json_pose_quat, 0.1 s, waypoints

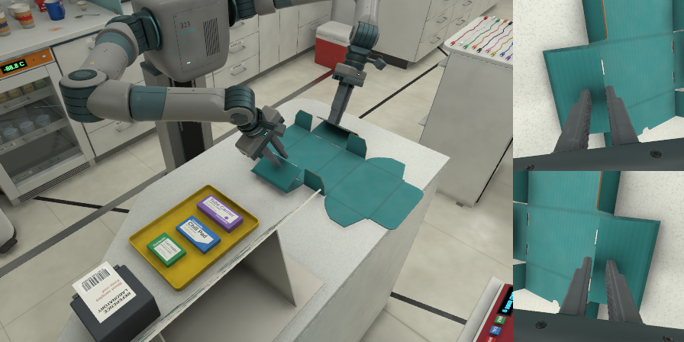R 663 -126 64, 2 50 -87, 7 -87 -49, 20. L 642 133 64, 10 -48 -87, 7 -87 49, 21. Base. Camera 1212 -675 718, -57 48 -67, 66 75 -2
{"right": {"position": [0.663, -0.126, 0.064], "rotation": [0.257, -0.966, -0.033, -0.019], "gripper": 0.020}, "left": {"position": [0.642, 0.133, 0.064], "rotation": [0.250, 0.966, 0.048, 0.040], "gripper": 0.021}, "base": [0.000, 0.000, 0.000]}

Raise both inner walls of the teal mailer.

{"right": {"position": [0.662, -0.112, 0.039], "rotation": [0.257, -0.966, -0.039, 0.007], "gripper": 0.014}, "left": {"position": [0.644, 0.119, 0.039], "rotation": [0.258, 0.965, 0.044, 0.012], "gripper": 0.015}}
